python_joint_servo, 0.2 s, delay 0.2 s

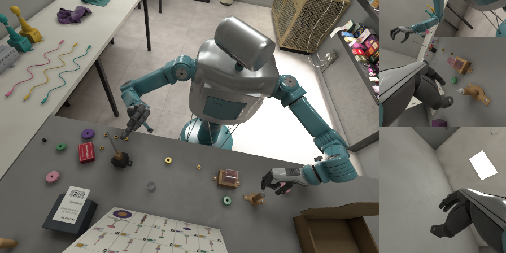R joints 28 57 3 130 113 20 -96, 576 -328 346, 96 -12 24, -14 51 85, 48, tips 15 16 124, 24 78 125, 6 79 125. L joints 93 41 -47 91 99 -87 -59, 596 176 156, 32 -6 -94, 17 99 0, 22, tips 15 -22 124, 15 -73 126, 6 -43 74. Torso joints 128. Base. Camera 840 -156 806, -57 0 -82, -16 98 10
right.servo_j([0.486, 0.989, 0.056, 2.262, 1.981, 0.352, -1.672])
right.gripper.move(0.048)
right.move_thumb(0.015, 0.016, 0.124)
right.move_index(0.024, 0.078, 0.125)
right.move_middle(0.006, 0.079, 0.125)
left.servo_j([1.628, 0.723, -0.819, 1.590, 1.734, -1.523, -1.021])
left.gripper.move(0.022)
left.move_thumb(0.015, -0.022, 0.124)
left.move_index(0.015, -0.073, 0.126)
left.move_middle(0.006, -0.043, 0.074)
torso.move(0.128)
base.move(0.000, 0.000, 0.000)

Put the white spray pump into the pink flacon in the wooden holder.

right.servo_j([0.756, 1.015, -0.196, 2.186, 1.961, -0.078, -1.534])
right.move_index(0.024, 0.077, 0.126)
right.move_middle(0.006, 0.078, 0.125)
left.servo_j([1.627, 0.723, -0.819, 1.589, 1.734, -1.521, -1.023])
left.move_thumb(0.015, -0.021, 0.125)
